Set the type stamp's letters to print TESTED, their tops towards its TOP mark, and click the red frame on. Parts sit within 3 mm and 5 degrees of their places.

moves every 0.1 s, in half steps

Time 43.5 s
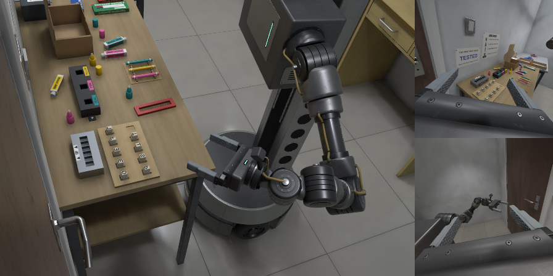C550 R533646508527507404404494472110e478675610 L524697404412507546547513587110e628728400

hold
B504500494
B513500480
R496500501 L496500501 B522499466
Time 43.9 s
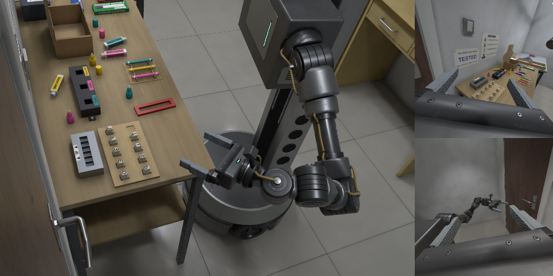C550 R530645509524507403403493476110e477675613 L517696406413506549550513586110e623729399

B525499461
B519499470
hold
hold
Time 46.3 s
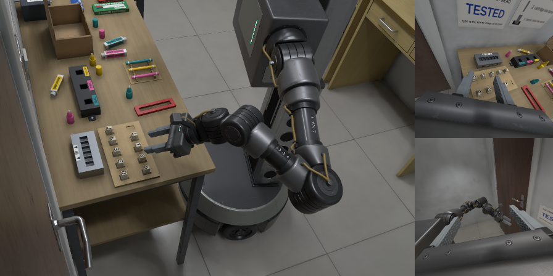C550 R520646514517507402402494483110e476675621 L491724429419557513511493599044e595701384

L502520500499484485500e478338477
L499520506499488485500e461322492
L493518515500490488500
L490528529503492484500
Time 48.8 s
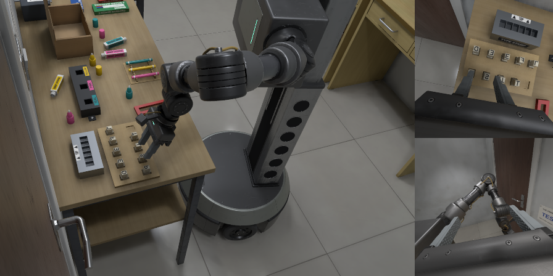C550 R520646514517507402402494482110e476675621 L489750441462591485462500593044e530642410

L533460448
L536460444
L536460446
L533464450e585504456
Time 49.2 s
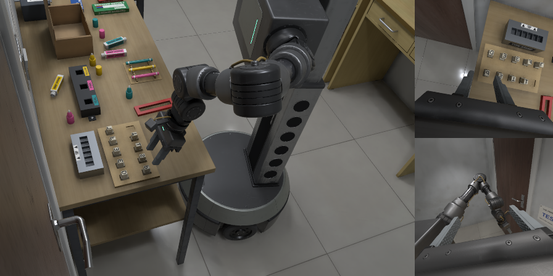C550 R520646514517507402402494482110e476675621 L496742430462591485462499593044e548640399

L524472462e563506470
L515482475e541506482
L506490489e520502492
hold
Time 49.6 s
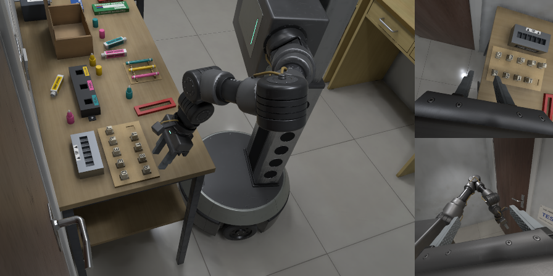C550 R520645514517507402402494482110e476675621 L500738424462591485462499593044e558641394

hold
hold
hold
L500500498
L501498496500498500500
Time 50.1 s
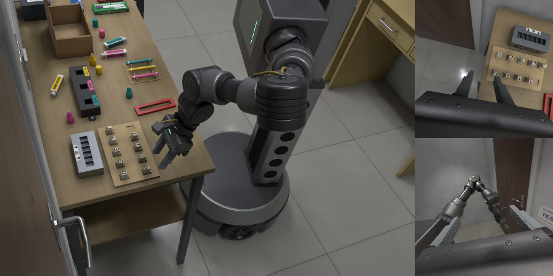C550 R520646514517507402402494482110e476675621 L500738424462591485462500593044e558641394

L502496492
L504496489500496500500
L507494485500494502500
L510492480500492502500e519494498
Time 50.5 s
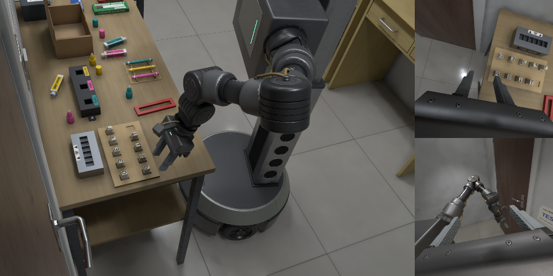C550 R520646514517507402402494482110e476675621 L500737422462591484460499592044e561641394

L512490474500492502500e525492497
L512490470500490502500e530494494
L517490469500490502500e535500491
L519490467500488502500e537502489
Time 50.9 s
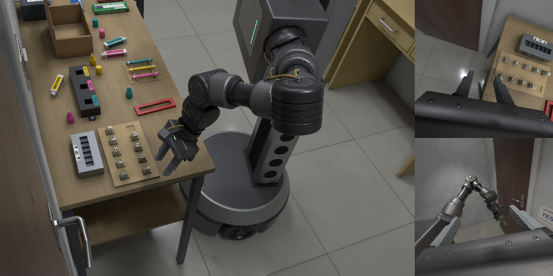C550 R520646514517507402402494482110e476675621 L503735416462591481454499589044e567640392

L521490466502486502500e541502490
L523492466504484503500e545504489
L523492466504484503500e547508489
L525494466504484503500e548514487
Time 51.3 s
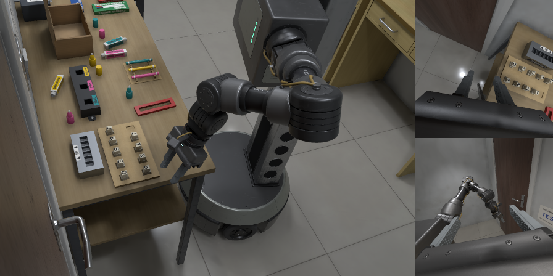C550 R520646514517507402402494482110e476675621 L508733409462590479445496583044e576642390

L527498469505484503500e550518488
L528504473507484504500e550520488
L529508479509486504500e550528488
L526510483509486504500e548534487
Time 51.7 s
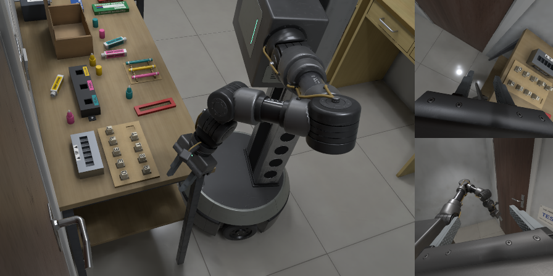C550 R520646514517507402402494482110e476675621 L512733404462590479437491577044e587646387

L522514490511486504500e543538489
L519518496514488503500e537542489
L516520503516488503500e537548487
L512522511516490503500e527552489
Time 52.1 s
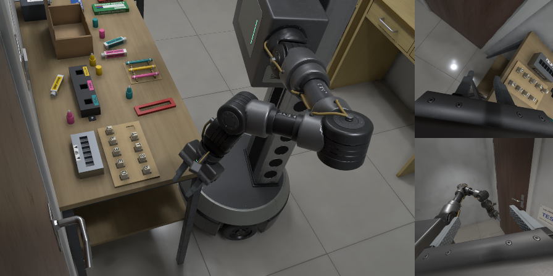C550 R520645514517507402402494482110e476675621 L517737402461591485430482569044e595655385

L507526518516494503500e520556490
L499526524516496501500e513558488
L493526533518498502500e502562490
L486524540518500502500e491558492
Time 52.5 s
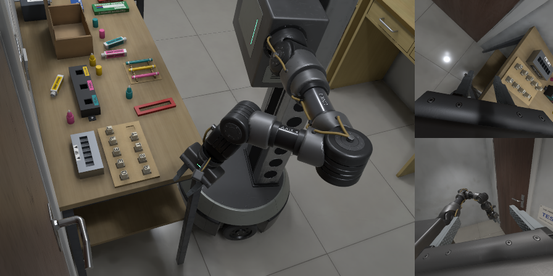C550 R520646514517507402402494482110e476675621 L517741406460591493428473565044e598667383

L480522545516504503500e483558492
L478520548516506501500e477552495
L473514554514510501500
L472512555512512500500
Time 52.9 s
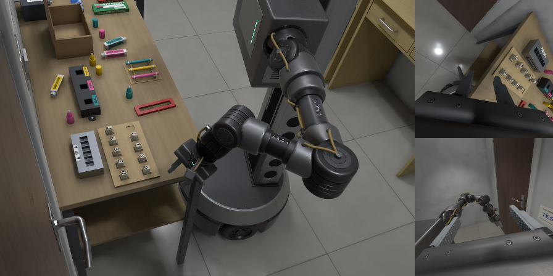C550 R520646514517507402402494482110e476675621 L513746417459591507431464563044e593678382

L468506557510512502500
L466500556508514502500e449536500
L466496554506516501500e445510501
L465490552504516501500e442490502
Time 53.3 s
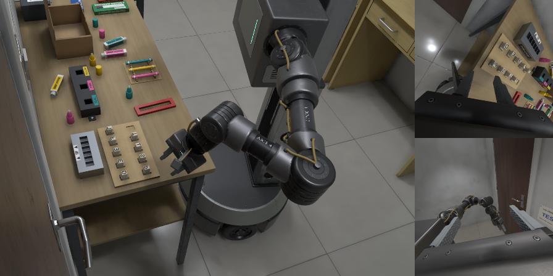C550 R520645514517507402402494482110e476675621 L506747428459590516438460568044e583685382

L467488548500516500500e442490502
L468484544498518500500e438484505
L472482537494518499500e439484508
L473476531492516500500e443476509
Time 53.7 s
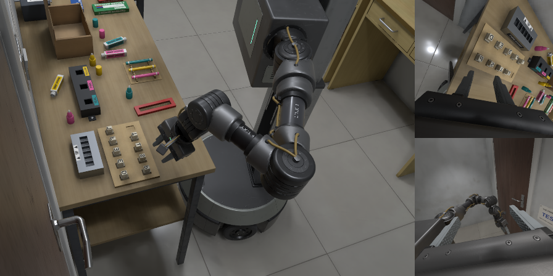C550 R520646514517507402402494482110e476675621 L499744437462590520447461575044e571682383

Re500502500 L476476528492516500500e447470511
Re500502498 L479474520490514500500e452462513
L481472514486514499500e455456511
L482470508485512501500e457454518
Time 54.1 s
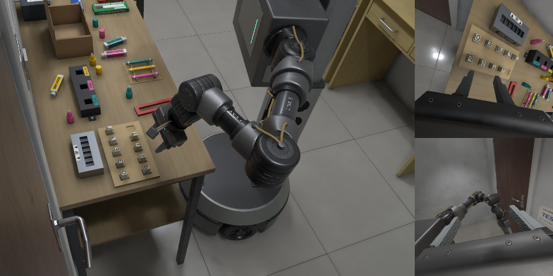C550 R520646514517507402402494482110e476675621 L495739442464592517455467583044e560675385

L483470503484510501500e464450515
L486470497484508501500e470448516
L488470491484506501500e474448519
L488468489484506501500e480448516
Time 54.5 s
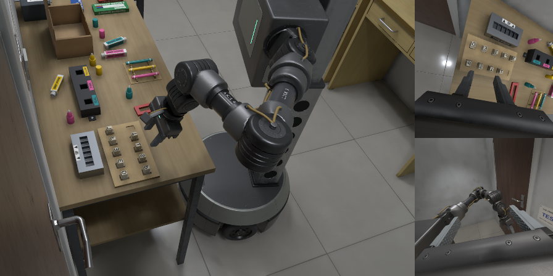C550 R520646514517507402402494482110e476675621 L492733442464593509460476589044e554665389

L491468486484504501500e484448517
L493468484484502501500e488450516
L495470483484502501500e493452515
L496470481485500501500e497454516
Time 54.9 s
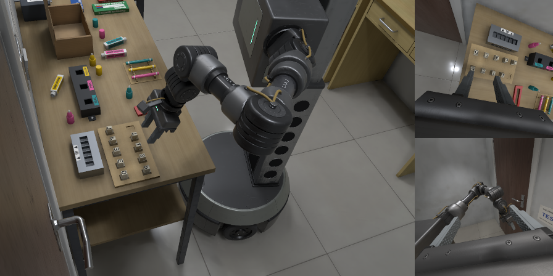C550 R520646514517507402402494482110e476675621 L490726438463593498463487592044e552654392

L496472481487500501500e499460514
L497474483487500501500e499462514
L499476484487500501500e499466514
L499480485490498500500e500472510
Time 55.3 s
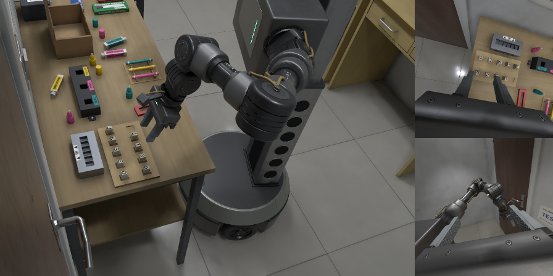C550 R520646514517507402402494482110e476675621 L490721434462592490463495593044e552647395

L499482487492498500500e500478508
L500486490e503482507
L500490492496500501500
L501494496
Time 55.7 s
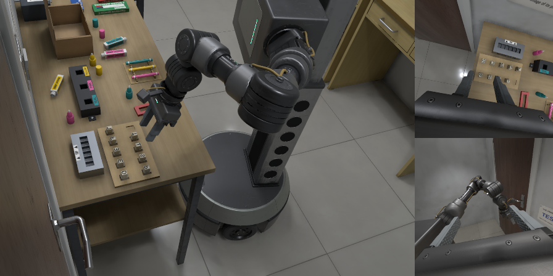C550 R520645514517507402402494482110e476675621 L489718432462592486462499593044e552643396

hold
hold
hold
L499512504500500500484e494492507
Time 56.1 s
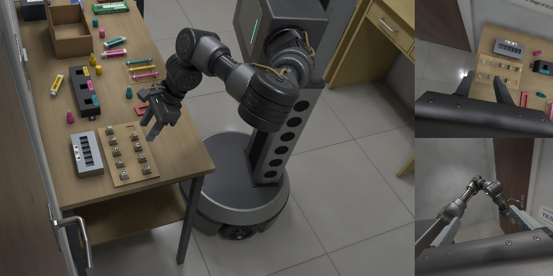C550 R520646514517507402402494482110e476675621 L489718432462591485462499593044e552643396

L498528510e485490513
L496554518e470502514
L495574525500502500500
L494588529
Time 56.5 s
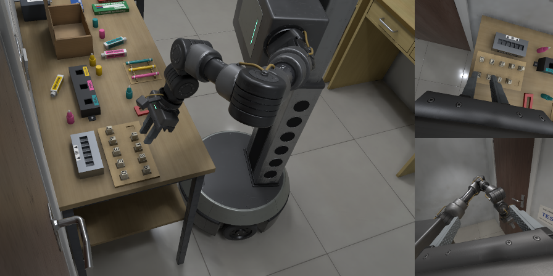C550 R520646514517507402402494482110e476675621 L488730436462591485463500593028e546643399

L496592530500502500500
L495592532498502500500
L495592532
L496580528500502500500
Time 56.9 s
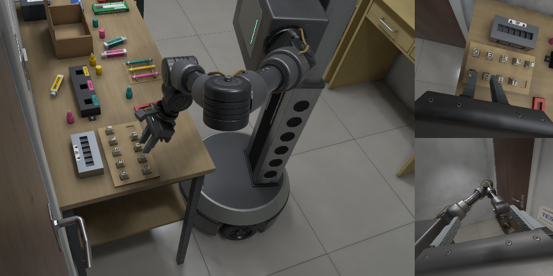C550 R520646514517507402402494482110e476675621 L488749442463591485464501593028e533653403

L497568522
L500546512
L499528506
L500512502
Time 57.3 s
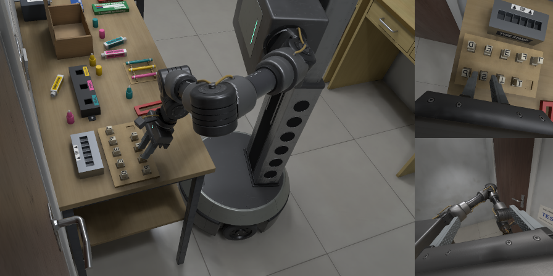C550 R520646514517507402402494482110e476675621 L487757445462591485464500593028e527661405

L500506502
hold
hold
hold
L500512500500502500500e501522494
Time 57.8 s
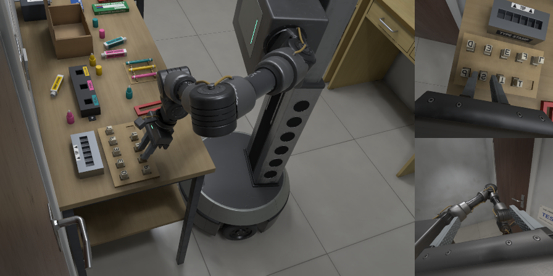C550 R520646514517507402402494482110e476675621 L487758445462591485464500593028e527662405

L500524502e500538492
L502528500e499538494
L500520500
L500510500
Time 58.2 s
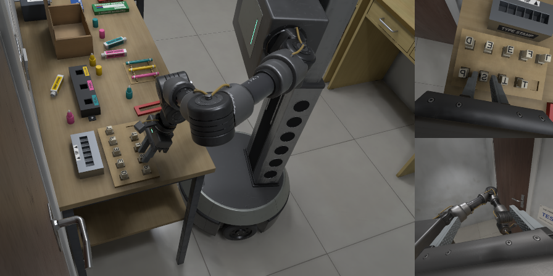C550 R520646514517507402402494482110e476675621 L487762445462592486465500594028e527668404

hold
hold
L500500500500500500483
hold
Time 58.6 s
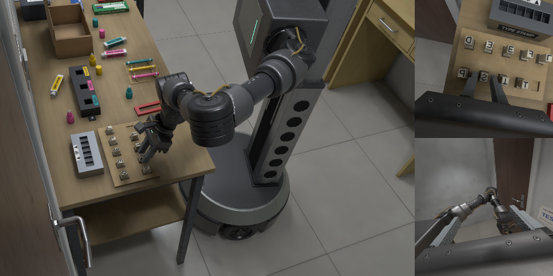C550 R520646514517507402402494482110e476675621 L487763445462591486465500594023e527668404

hold
hold
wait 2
L500498500
L500488500
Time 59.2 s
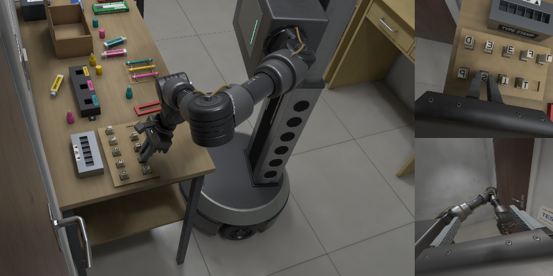C550 R520646514517507402402494482110e476675621 L487763445462592486465500594014e527668404

L500474500
L494454501
L484440501
L456446503
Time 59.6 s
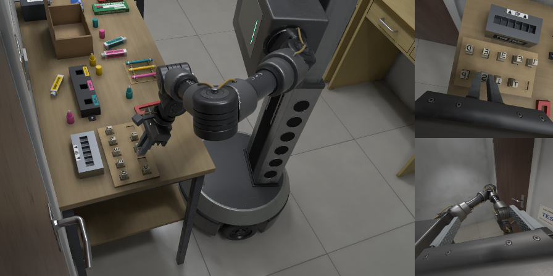C550 R520646514517507402402494482110e476675621 L485755445462591486465500594014e528663404

L430464504
L403480504e466486534
L389490505
L382494506
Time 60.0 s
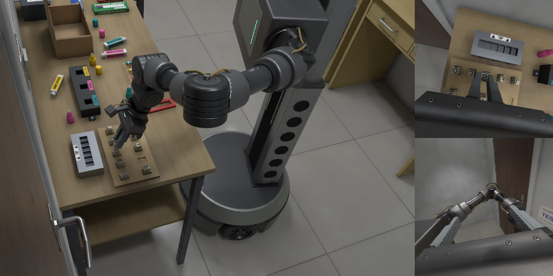C550 R520645514517507402402494482110e476675621 L468749446463592486465500594014e523659409

L384496507
L399498504
L420500504500498502500
L451504502
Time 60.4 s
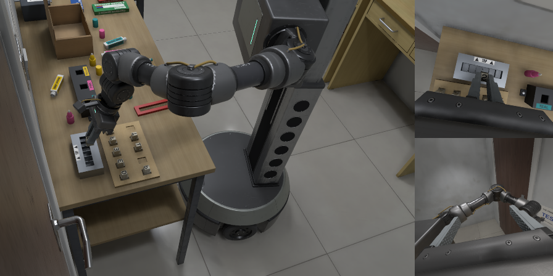C550 R520646514517507402402494482110e476675621 L446749447463592486464500593014e514662418

L477508501
L494508499
hold
L500502500
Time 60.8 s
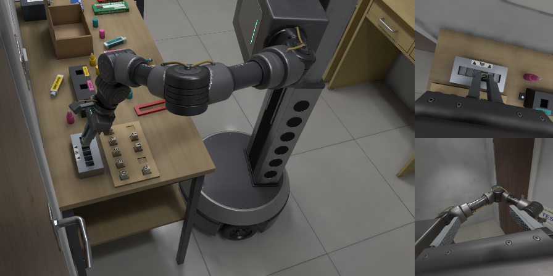C550 R520646514517507402402494482110e476675621 L444751447462591485464500593014e512663420

hold
hold
hold
L500506500e497500504
L500514502e497502504
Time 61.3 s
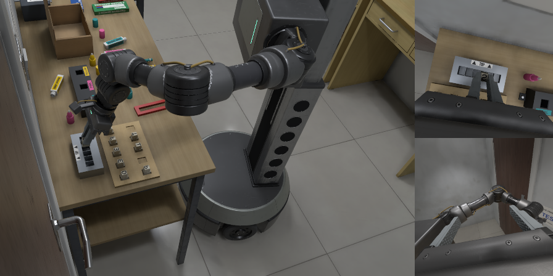C550 R520646514517507402402494482110e476675621 L444751447462591485464500593014e512663420

L497520504
L497522504500502500500
L500520502
L500516500
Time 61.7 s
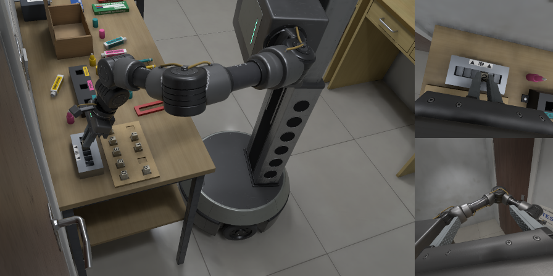C550 R520646514517507402402494482110e476675621 L444755448462591486465500594014e511665421

L500514498
L500514500
L500516500
L500510500
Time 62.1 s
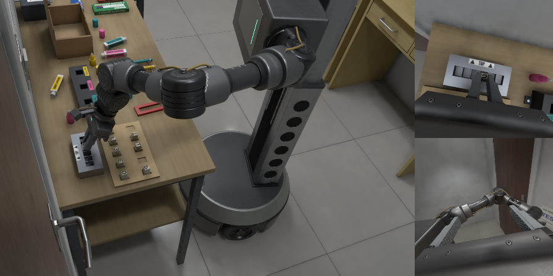C550 R520646514517507402402494482110e476675621 L444758447462591486465500594014e511667421

hold
hold
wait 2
L500500502500500500512
hold
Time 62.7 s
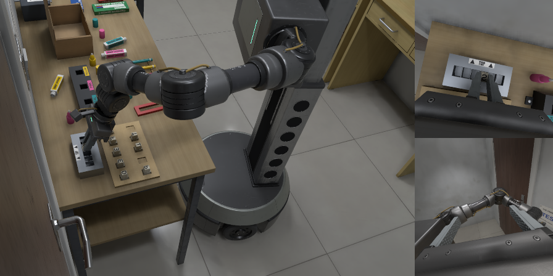C550 R520646514517507402402494482110e476675621 L444759447462591486465500594014e511667421

hold
hold
L500498500500500500507
L500492500
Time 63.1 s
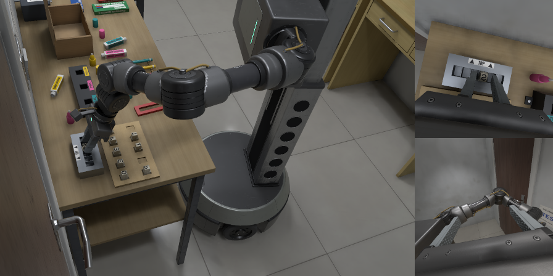C550 R520646514517507402402494482110e476675621 L444759448462591486465500594032e511667421

L500484500
L504474501
L509468504500500500496
L528474514
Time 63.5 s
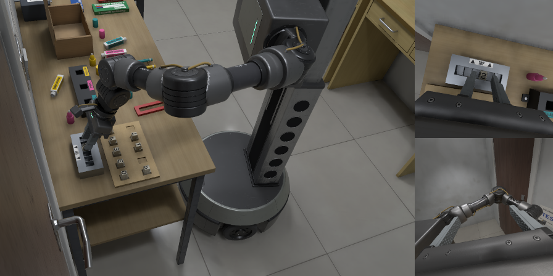C550 R520646514517507402402494482110e476675621 L444754448462591486465500594033e512665420

L548486526500498500500
L572502537e508488493
L586512547500498500500e502494498
L598516551500498500500e494496511
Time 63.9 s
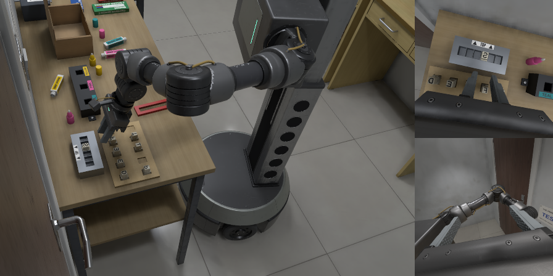C550 R520646514517507402402494482110e476675621 L457753455462591485464500593029e513662419

L596514551500498500500
L586512547500498500500
L573512540500498500500
L550512527
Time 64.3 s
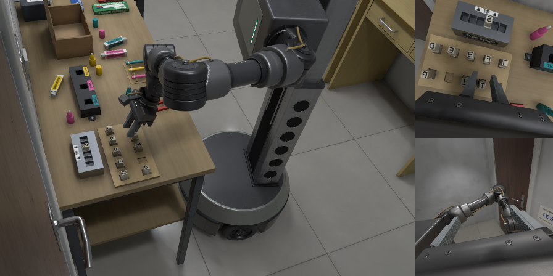C550 R520645514517507402402494482110e476675621 L473756464461591485463500593029e510662423

L527512516
L509510504
L502508500
L500504500
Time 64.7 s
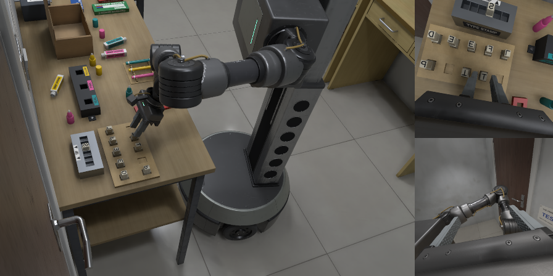C550 R520646514517507402402494482110e476675621 L479758466461591485463500593029e509663425

hold
hold
hold
L500512502
L500524502
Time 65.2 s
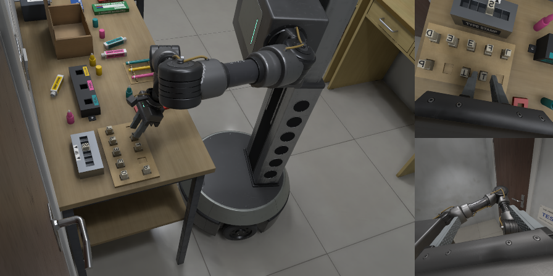C550 R520646514517507402402494482110e476675621 L479760467462591485463500593029e508664425

L500528502498500500500
L500520502
hold
hold
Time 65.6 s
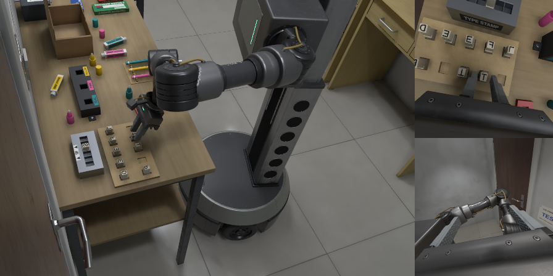C550 R520646514517507402402494482110e476675621 L479763467462591484463501593029e507668427

L500500498
L500500498500500500483
hold
hold
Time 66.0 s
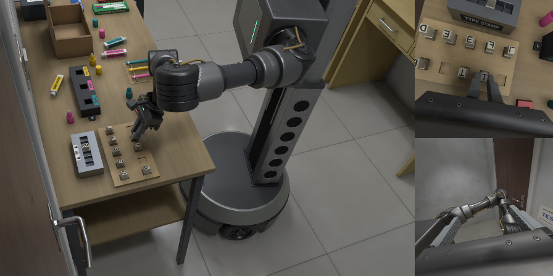C550 R520646514517507402402494482110e476675621 L479763467462591484463501593014e507668426

L500500502
hold
L500500500500500500497
L500494500
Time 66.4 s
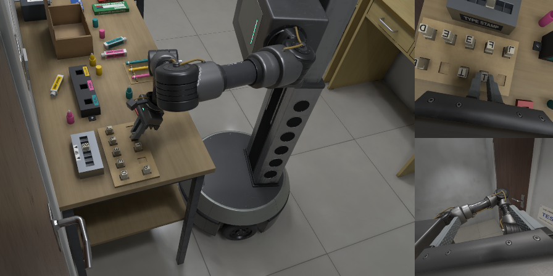C550 R520646514517507402402494482110e476675621 L479763467462591484463501593014e507668427

L500482500
L498464500
L492446498e510446500
L475442495e515440497
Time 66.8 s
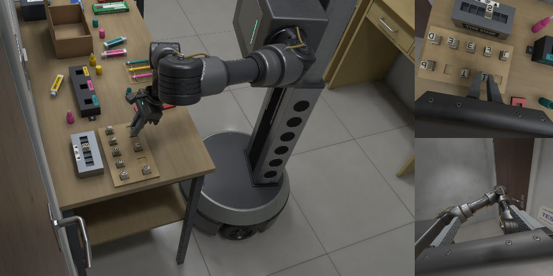C550 R520645514517507402402494482110e476675621 L477755466462591484463501593014e508662426

L450452487e516456491
L424472480500500498500e513484486
L403486476500502498500e504502493
L393494474e496510501
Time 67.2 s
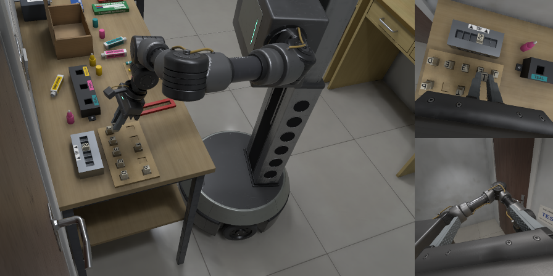C550 R520645514517507402402494482110e476675621 L461750462463591484463501593014e510657425

L392496471500502502500e490512510
L403496476
L420500481
L446504487
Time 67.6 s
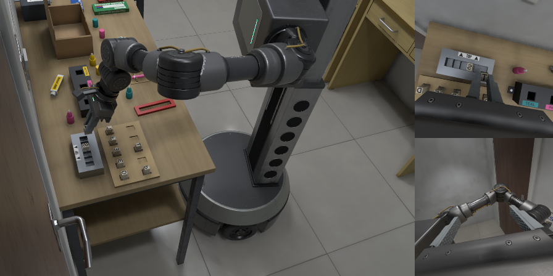C550 R520646514517507402402494482110e476675621 L442750458462591485464501593014e508660428

L471508492
L490508498
L498506500
hold
